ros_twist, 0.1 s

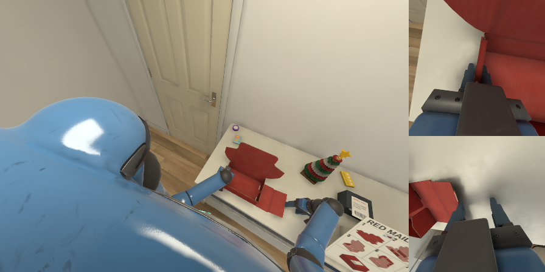R 503 -285 27, -3 27 -96, 12 -96 -27, 60. L 463 142 23, 48 15 -86, 13 -99 -10, 17. Base. Camera 87 42 912, 48 36 -80, 60 -80 0

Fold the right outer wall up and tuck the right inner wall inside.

right_twist: {linear: {x: -0.002, y: 0.051, z: 0.022}, angular: {x: 0.66, y: 0.06, z: 0.03}}
right_gripper: {position: 0.061}
left_twist: {linear: {x: 0.000, y: 0.000, z: 0.000}, angular: {x: 0.00, y: 0.00, z: 0.00}}
left_gripper: {position: 0.008}
cmd_vel: {linear: {x: 0.000, y: 0.000}, angular: {z: 0.00}}
